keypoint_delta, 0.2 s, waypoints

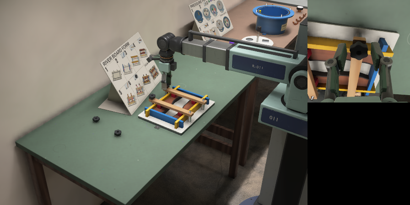R 50 910 1600, 0 100 0, 44 0 90, 43. Base. Camera 994, -1 54 84, 100 1 0

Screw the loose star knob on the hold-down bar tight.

R500500500536500494464500505 B500501500
